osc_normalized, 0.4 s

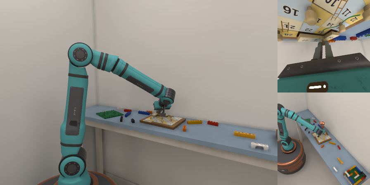R 552 -340 50, 63 46 -63, -59 80 0, 11. Camera -596 -708 373, 90 41 -15, 42 -91 0

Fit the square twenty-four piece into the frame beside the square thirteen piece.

[-0.011, -0.007, -0.012, 0.000, 0.000, 0.000, 1.00]
